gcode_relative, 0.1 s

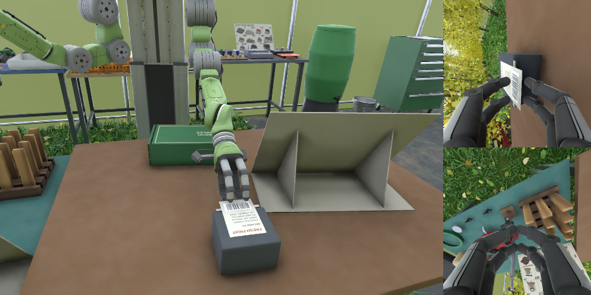R 445 -477 211, 33 -7 -94, 21 98 0, 0, tips 18 -7 146, 18 6 146, -18 7 146, -18 -6 146. L 820 276 80, 88 11 -47, -47 -6 -88, 23, tips 19 19 146, 18 -19 147, -18 -19 147, -18 19 147. Base. Camera 1346 189 486, -89 8 -45, 7 100 3

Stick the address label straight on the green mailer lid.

T2 G91 G1 X0.0 Y0.0 Z0.0 A0.0 B0.0 C0.0 S19.8
T2 M100 (thumb) 0.0 -2.7 0.0
T2 M100 (index) 0.0 2.7 -0.1
T2 M100 (middle) 0.0 3.3 -0.1
T2 M100 (ring) 0.0 -2.6 -0.1
